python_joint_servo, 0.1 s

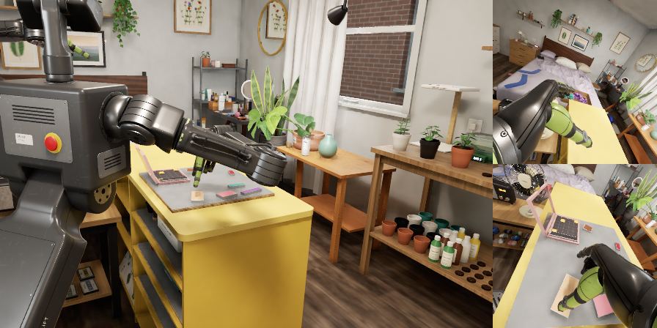R joints 44 62 -52 118 -108 54 -155, 430 -168 78, -14 29 -95, 88 47 1, 71, tips 15 -12 123, 15 105 124, 6 44 74, -10 40 66, -21 39 59. L joints 5 120 38 136 68 -77 150, 423 284 487, 84 -30 -45, -40 -91 -12, 96, tips 15 12 123, 21 -106 124, 4 -106 125, -13 -107 122, -28 -104 102. Torso joints 390. Base. Camera -744 -720 511, 92 28 -28, 31 -95 4
right.servo_j([0.763, 1.076, -0.912, 2.054, -1.879, 0.936, -2.700])
right.gripper.move(0.071)
right.move_thumb(0.015, -0.012, 0.123)
right.move_index(0.015, 0.105, 0.124)
right.move_middle(0.006, 0.044, 0.074)
right.move_ring(-0.010, 0.040, 0.066)
right.move_little(-0.021, 0.039, 0.059)
left.servo_j([0.085, 2.087, 0.655, 2.375, 1.192, -1.343, 2.614])
left.gripper.move(0.096)
left.move_thumb(0.015, 0.012, 0.123)
left.move_index(0.021, -0.106, 0.124)
left.move_middle(0.004, -0.106, 0.125)
left.move_ring(-0.013, -0.107, 0.122)
left.move_little(-0.028, -0.104, 0.102)
torso.move(0.390)
base.move(0.000, 0.000, 0.000)

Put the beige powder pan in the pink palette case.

right.servo_j([0.659, 1.156, -0.906, 2.042, -1.811, 0.810, -2.745])
right.move_middle(0.006, 0.043, 0.073)
left.servo_j([0.085, 2.088, 0.655, 2.375, 1.192, -1.343, 2.615])
